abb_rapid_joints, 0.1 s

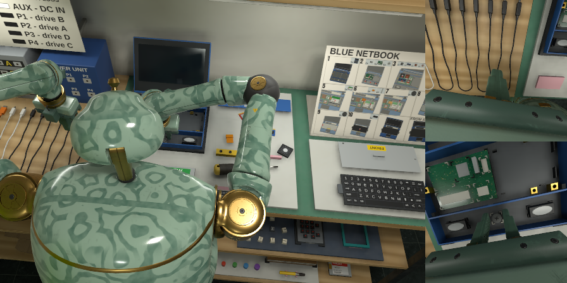R joints 121 11 -107 111 110 -87 125, 470 1 876, 27 1 -96, 0 -100 -1, 26. L joints 135 67 -103 132 142 -111 91, 405 269 968, 6 -1 -100, -17 -99 0, 0. Torso joints 205. Base. Camera -261 -186 1842, 60 2 -80, 8 -100 3
T_ROB_R: MoveAbsJ [121.4,11.5,-107.5,111.0,110.4,-87.0,125.4], vmax, fine, tool0;
T_ROB_R: g_MoveTo 26.0;
T_ROB_L: MoveAbsJ [134.5,66.7,-103.0,131.9,141.7,-111.2,90.6], vmax, fine, tool0;
T_ROB_L: g_MoveTo 0.0;
Set_torso [205.0];
Set_base [0.0,0.0,0.0];

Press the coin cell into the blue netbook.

T_ROB_R: MoveAbsJ [121.1,11.9,-106.5,109.1,114.3,-87.3,122.3], vmax, fine, tool0;
Set_base [0.0,0.1,0.0];
